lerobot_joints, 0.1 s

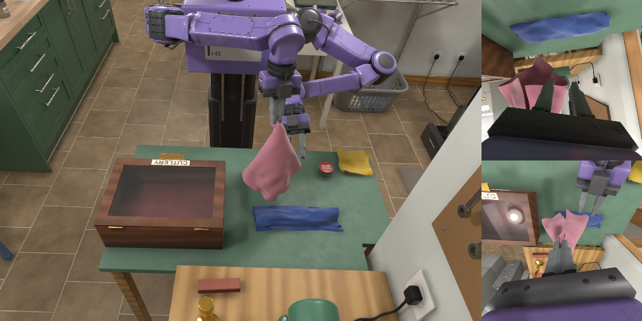R joints 113 -8 88 58 -38 -115 91, 516 118 362, 16 1 -99, -24 97 -3, 3. L joints 45 68 110 142 -152 -90 90, 484 202 190, 88 4 -48, 12 95 29, 31. Torso joints 844. Base. Camera 1200 9 931, -68 2 -73, -1 100 4
{"right_j1.pos": 113.2, "right_j2.pos": -7.9, "right_j3.pos": 88.5, "right_j4.pos": 58.2, "right_j5.pos": -38.2, "right_j6.pos": -115.2, "right_j7.pos": 90.9, "right_grip.pos": 3, "left_j1.pos": 44.7, "left_j2.pos": 67.7, "left_j3.pos": 109.9, "left_j4.pos": 142.3, "left_j5.pos": -151.8, "left_j6.pos": -90.2, "left_j7.pos": 90.4, "left_grip.pos": 33, "t1.pos": 844.4, "forward.pos": 0.0, "left.pos": 0.0, "turn_left.pos": 0.0}

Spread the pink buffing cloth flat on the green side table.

{"right_j1.pos": 113.9, "right_j2.pos": -9.1, "right_j3.pos": 86.8, "right_j4.pos": 55.9, "right_j5.pos": -37.9, "right_j6.pos": -113.4, "right_j7.pos": 95.7, "right_grip.pos": 4, "left_j1.pos": 40.9, "left_j2.pos": 59.1, "left_j3.pos": 108.8, "left_j4.pos": 139.7, "left_j5.pos": -158.7, "left_j6.pos": -101.6, "left_j7.pos": 102.4, "left_grip.pos": 33, "t1.pos": 844.4, "forward.pos": 0.0, "left.pos": 0.0, "turn_left.pos": 0.0}
